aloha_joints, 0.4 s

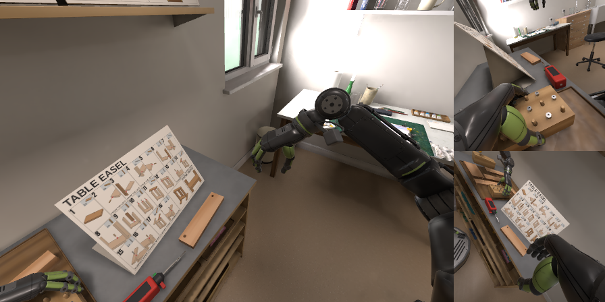R joints 64 58 -44 104 99 -84 -27, 451 -226 277, 0 -1 -100, 36 93 -1, 52, tips 15 14 124, 21 80 126, 4 81 125, -13 80 122, -28 83 109. L joints 53 89 -90 98 147 -47 -74, 310 365 57, -22 -32 -92, -67 74 -10, 85, tips 16 1 125, 21 -100 126, 4 -98 126, -13 -97 122, -28 -104 103. Torso joints 454. Base. Head -13 38. Camera 107 -18 636, 77 -17 -61, -22 -98 0
[0.930, 1.560, -1.578, 1.706, 2.559, -0.818, -1.288, 0.89, 0.016, 0.001, 0.125, 0.021, -0.100, 0.126, 0.004, -0.098, 0.126, -0.013, -0.097, 0.122, -0.028, -0.104, 0.103, 1.122, 1.008, -0.763, 1.820, 1.732, -1.462, -0.467, 0.54, 0.015, 0.014, 0.124, 0.021, 0.080, 0.126, 0.004, 0.081, 0.125, -0.013, 0.080, 0.122, -0.028, 0.083, 0.109, 0.454, 0.000, 0.000, 0.000, -0.222, 0.659]

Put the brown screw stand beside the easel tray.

[0.901, 1.531, -1.591, 1.683, 2.579, -0.780, -1.341, 0.73, 0.016, -0.044, 0.120, 0.021, -0.077, 0.129, 0.004, -0.085, 0.125, -0.011, -0.090, 0.122, -0.028, -0.105, 0.103, 1.122, 1.007, -0.764, 1.820, 1.732, -1.462, -0.467, 0.54, 0.015, 0.013, 0.125, 0.021, 0.080, 0.126, 0.004, 0.081, 0.125, -0.012, 0.081, 0.122, -0.028, 0.083, 0.109, 0.454, 0.000, 0.000, 0.000, -0.222, 0.659]
